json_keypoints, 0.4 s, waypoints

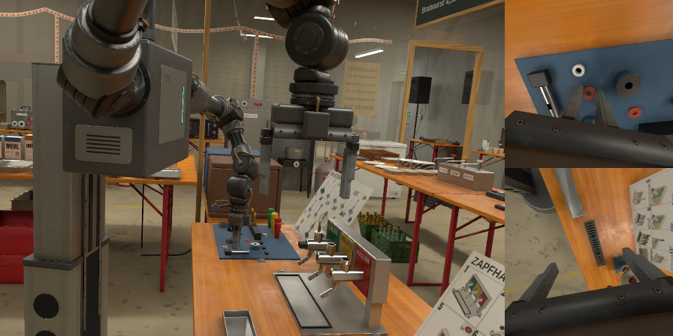R 437 -360 1170, 0 0 -100, 99 17 0, 110. L 248 477 788, 0 0 -100, 11 99 0, 22. Base. Camera 409 -989 1287, -8 99 -15, 99 9 7
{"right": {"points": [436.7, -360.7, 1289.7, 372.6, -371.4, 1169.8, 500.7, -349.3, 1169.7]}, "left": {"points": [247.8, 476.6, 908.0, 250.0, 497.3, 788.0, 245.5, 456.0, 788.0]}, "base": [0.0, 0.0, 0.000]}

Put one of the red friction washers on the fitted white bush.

{"right": {"points": [436.9, -360.8, 1289.6, 372.7, -371.5, 1169.7, 500.8, -349.4, 1169.6]}, "left": {"points": [259.7, 466.3, 931.4, 261.5, 484.7, 811.4, 257.5, 448.2, 811.4]}}
